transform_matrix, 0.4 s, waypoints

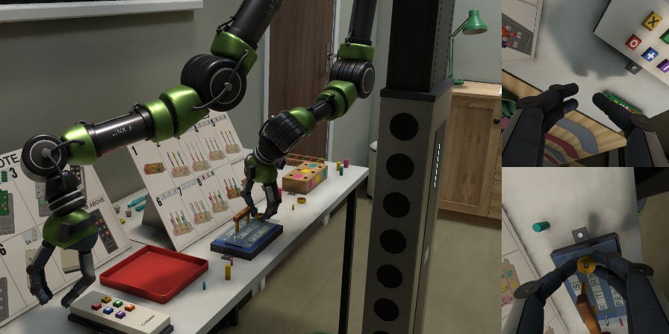R 208 171 51, 0 0 -100, -98 21 0, 19, tips 0 -19 146, 12 16 147, -12 18 147. L 301 752 93, 6 34 -94, -89 -40 -21, 18, tips 0 18 146, 12 -17 147, -12 -16 146. Base. Camera -381 1338 604, 44 -84 -31, -88 -47 1
right matrix: -0.206 -0.979 0.000 0.208 -0.979 0.206 -0.003 0.171 0.003 -0.001 -1.000 0.051; gripper: 0.019; thumb: 0.000 -0.019 0.146; index: 0.012 0.016 0.147; middle: -0.012 0.018 0.147
left matrix: 0.447 -0.892 0.065 0.301 -0.851 -0.402 0.339 0.752 -0.277 -0.207 -0.938 0.093; gripper: 0.018; thumb: 0.000 0.018 0.146; index: 0.012 -0.017 0.147; middle: -0.012 -0.016 0.146
base: 0.000 0.000 0.000

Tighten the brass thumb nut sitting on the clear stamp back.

right matrix: -0.524 -0.851 -0.003 0.208 -0.851 0.524 -0.002 0.172 0.003 0.001 -1.000 0.051; gripper: 0.000; thumb: 0.000 0.010 0.131; index: 0.012 -0.005 0.138; middle: -0.012 -0.004 0.137
left matrix: 0.447 -0.892 0.065 0.301 -0.851 -0.402 0.339 0.751 -0.276 -0.207 -0.939 0.093; thumb: 0.000 0.018 0.145; index: 0.012 -0.018 0.147
